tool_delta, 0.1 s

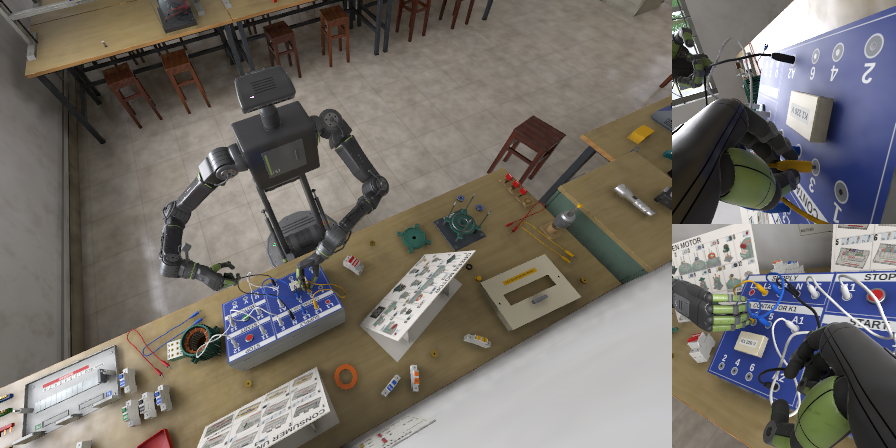R -409 1045 427, 64 60 49, 61 -1 -79, 12, tips 17 28 106, 18 66 108, 6 43 74, -10 41 66, -21 39 59. L -151 1096 382, -6 56 -83, 98 -12 -15, 1, tips 15 -39 123, 21 -59 127, 4 -51 125, -13 -49 122, -28 -51 109. Base. Camera 2018, -4 86 51, 100 4 0

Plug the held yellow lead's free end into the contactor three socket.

R500500500500500500501t500500501i500500500m500500500l500500500 L501501501500500500499t501487495i499512496m500503499r500499500l500500500 B500500500
